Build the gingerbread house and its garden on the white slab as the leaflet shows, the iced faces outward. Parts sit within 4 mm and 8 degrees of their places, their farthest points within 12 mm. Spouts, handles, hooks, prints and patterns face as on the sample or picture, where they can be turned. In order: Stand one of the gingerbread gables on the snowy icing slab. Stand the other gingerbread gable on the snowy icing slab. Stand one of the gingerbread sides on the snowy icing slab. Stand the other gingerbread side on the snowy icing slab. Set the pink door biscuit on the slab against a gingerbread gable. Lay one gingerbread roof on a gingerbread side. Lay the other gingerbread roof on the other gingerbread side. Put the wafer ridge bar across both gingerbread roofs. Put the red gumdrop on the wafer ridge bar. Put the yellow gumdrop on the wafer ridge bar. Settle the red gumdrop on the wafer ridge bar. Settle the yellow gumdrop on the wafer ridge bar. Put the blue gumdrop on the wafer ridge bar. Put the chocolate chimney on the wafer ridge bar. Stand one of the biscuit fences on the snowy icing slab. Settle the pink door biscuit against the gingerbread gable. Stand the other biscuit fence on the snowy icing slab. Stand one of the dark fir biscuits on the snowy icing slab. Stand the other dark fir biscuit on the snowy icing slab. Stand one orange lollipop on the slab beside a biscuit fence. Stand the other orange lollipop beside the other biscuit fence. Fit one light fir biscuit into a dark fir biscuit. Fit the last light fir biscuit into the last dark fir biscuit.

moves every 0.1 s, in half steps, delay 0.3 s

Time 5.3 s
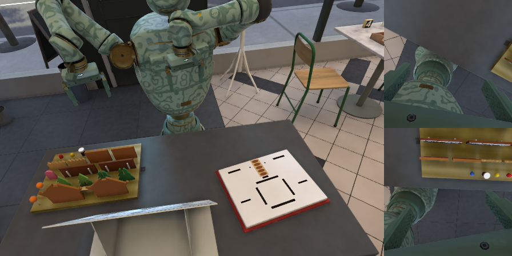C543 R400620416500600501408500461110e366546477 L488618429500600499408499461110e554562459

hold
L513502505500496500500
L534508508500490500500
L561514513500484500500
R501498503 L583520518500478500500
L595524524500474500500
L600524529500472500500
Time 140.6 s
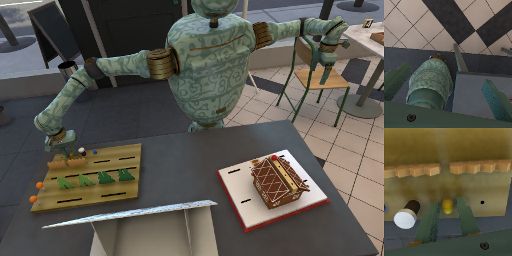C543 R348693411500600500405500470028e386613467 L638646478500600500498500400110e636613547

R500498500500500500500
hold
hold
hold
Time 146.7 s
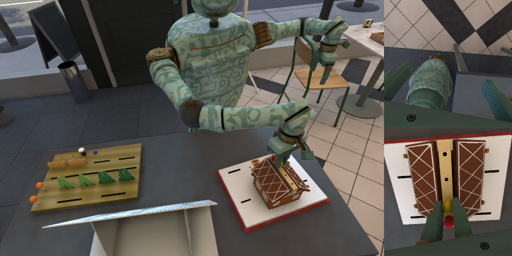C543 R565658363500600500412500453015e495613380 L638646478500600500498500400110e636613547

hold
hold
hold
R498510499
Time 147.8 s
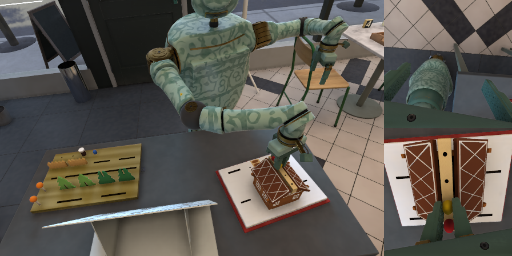C543 R565660363500600500412500453015e495614380 L638646478500600500498500400110e636613547

hold
R498508499500500500510
hold
hold
hold
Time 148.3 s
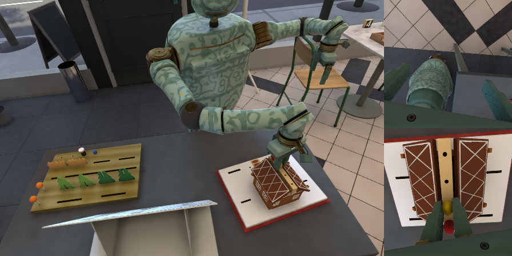C543 R565661363500600500412500453015e495615380 L638646478500600500498500400110e636613547

hold
hold
R499484502
R499468502
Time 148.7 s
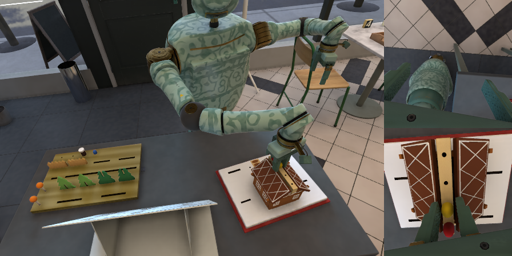C543 R565662362500600500412500453025e495615380 L638646478500600500498500400110e636613547

R499458502
R499458506502500501482
R494472521
R489488535
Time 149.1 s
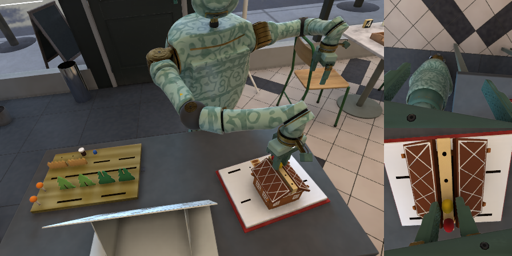C543 R565659363500600500412500453025e495613380 L638646478500600500498500400110e636613547

R485498537
R488502532
R495508518
R499512506
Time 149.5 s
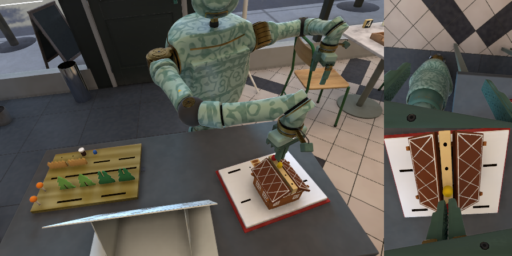C543 R564653367500600500412500453004e493609379 L638647478500600500498500400110e636613547

R499516502
R499516502
R500514500
R500514500
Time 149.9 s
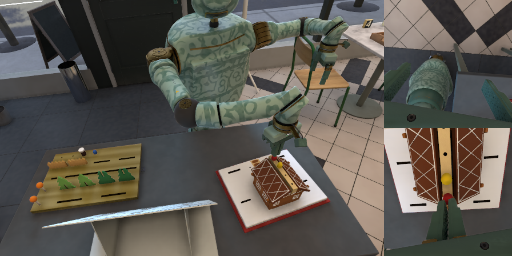C543 R563654371500600501412500453004e491610378 L638646478500600500498500400110e636613547

R500514500
hold
hold
R498496499e502504501
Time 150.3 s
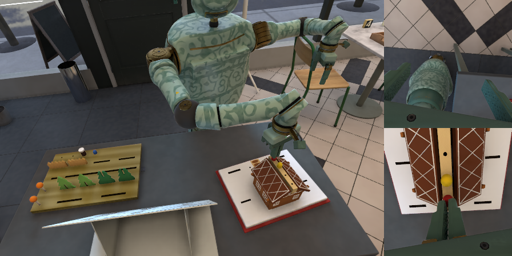C543 R563656371500600500412500453004e491612378 L638646478500600500498500400110e636613547

R500482496
R505480482
R509488469
R510498463
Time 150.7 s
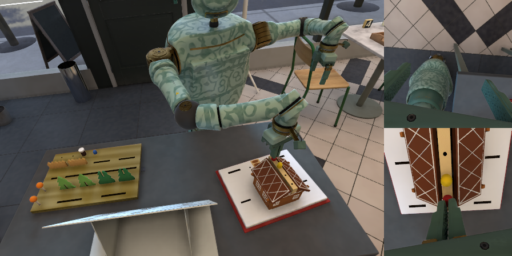C543 R562656371500600501412500453004e491612378 L638647478500600500498500400110e636613547

R511504465
R506512479
R503516495
R500514500
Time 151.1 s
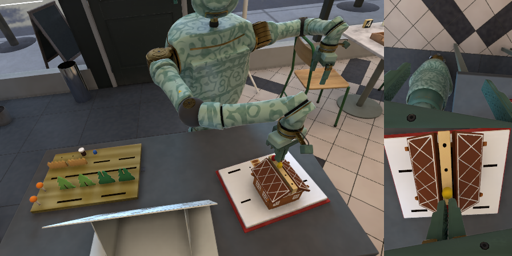C543 R564654365500600501412500453004e494610380 L638646478500600500498500400110e636613547

R497514501
R497516501
hold
hold
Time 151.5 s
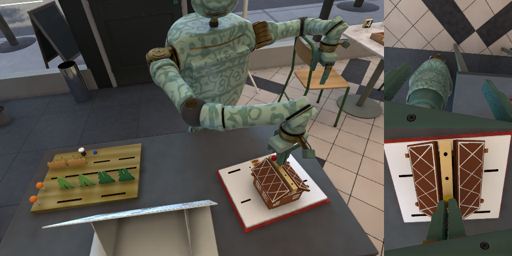C543 R565656363500600501412500453004e496611381 L638646478500600500498500400110e636613547

R498488499
R496468500
R475454505500502500500
R448458509
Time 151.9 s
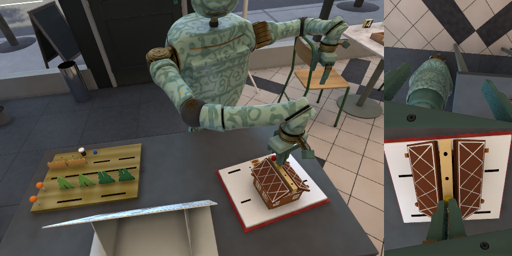C543 R565656363500600501412500453004e496612380 L638646478500600500498500400110e636613547

R419482510500504500500
R398506511500506500500
R387518514500508500500e384518476
R386518516502508501500e387518487
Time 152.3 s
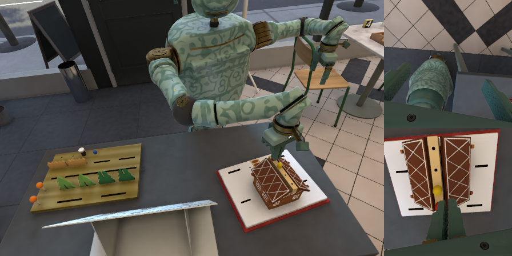C543 R558648364500600500411500454004e490607378 L638646478500600500498500400110e636613547

R387518519502506501500e387514496
R389518519502506501500e390510504
R387520519501508503500e390510513
R387520519501508503500
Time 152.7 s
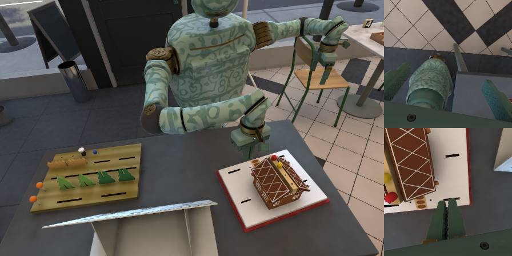C543 R535652366501600500409500459004e466610373 L638646478500600500498500400110e636613547

R388518521502506501500
R388518521504506502500
R387518523504506502500
R387520523502506501500
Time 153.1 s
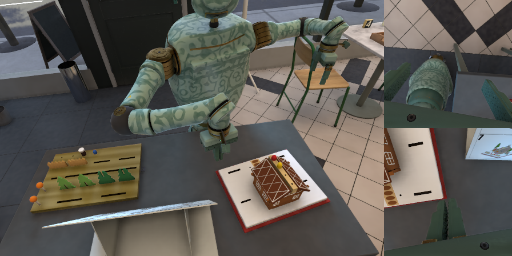C543 R514656370500600499407500463004e442612375 L638646478500600500498500400110e636613547

R388520526502504501500
R387518527504504502524
R389518528505504503500
R390518531505504503500
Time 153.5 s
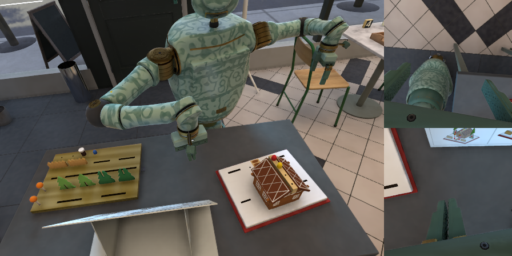C543 R487660375501600501405501468004e419612386 L638646478500600500498500400110e636613547

R391518532505502503500
R391518532507502504500
R392518535507500504500
R392518535507500504500
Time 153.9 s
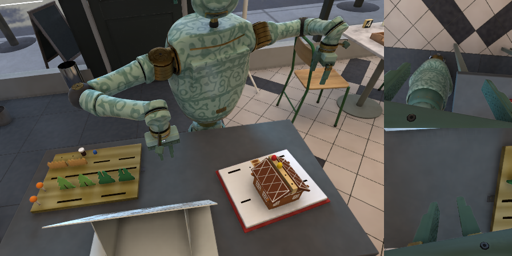C543 R467664380500600503405501470028e399607404 L638646478500600500498500400110e636613547

R393518537507500504500
R393518537509500505500e479470588
R392518539509500505500
R394518540508500502500
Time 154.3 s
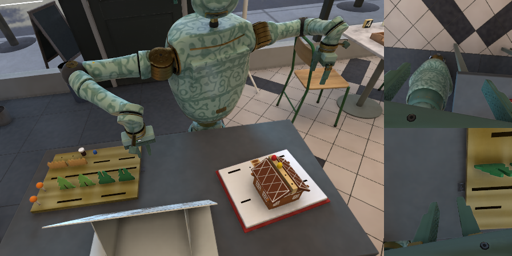C543 R441668388498600509404501471028e388597426 L638646478500600500498500400110e636613547

R394518540508500502500
R395516543507500504500e500492565
R395516543507498504500e502500557
R397518544507498504500e502502548
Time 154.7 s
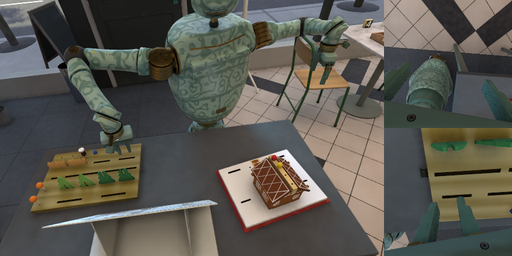C543 R418672397497599515404501471028e385591444 L638646478500600500498500400110e636613547

R397518544509500505500e502502539
R399518543509500505500e502506530
R403522540507500504500e502510523
R414526537505500503500e499516515
